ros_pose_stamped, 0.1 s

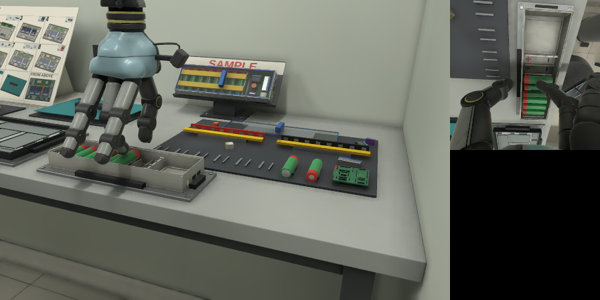R 571 127 59, 0 0 -100, -69 -72 0, 44, tips 0 -35 177, 30 123 159, 0 33 178, -30 123 158. Base. Camera 467 -522 269, 37 86 -34, 92 -39 2
pose: {position: {x: 0.5709, y: 0.1267, z: 0.0588}, orientation: {x: 0.928, y: -0.371, z: -0.001, w: 0.002}}
gripper: {position: 0.0444}
thumb: {thumb_x: 0.0000, thumb_y: -0.0351, thumb_z: 0.1765}
index: {index_x: 0.0303, index_y: 0.1230, index_z: 0.1586}
middle: {middle_x: 0.0000, middle_y: 0.0327, middle_z: 0.1783}
ring: {ring_x: -0.0303, ring_y: 0.1233, ring_z: 0.1583}
base: {forward: 0.0000, left: 0.0000, turn_left: 0.000}

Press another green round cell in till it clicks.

pose: {position: {x: 0.5703, y: 0.1262, z: 0.0512}, orientation: {x: 0.928, y: -0.371, z: -0.005, w: 0.002}}
gripper: {position: 0.0446}
thumb: {thumb_x: 0.0000, thumb_y: -0.0352, thumb_z: 0.1765}
index: {index_x: 0.0303, index_y: 0.1255, index_z: 0.1562}
middle: {middle_x: 0.0000, middle_y: 0.0328, middle_z: 0.1782}
ring: {ring_x: -0.0303, ring_y: 0.1250, ring_z: 0.1573}
base: {forward: -0.0001, left: 0.0000, turn_left: 0.000}
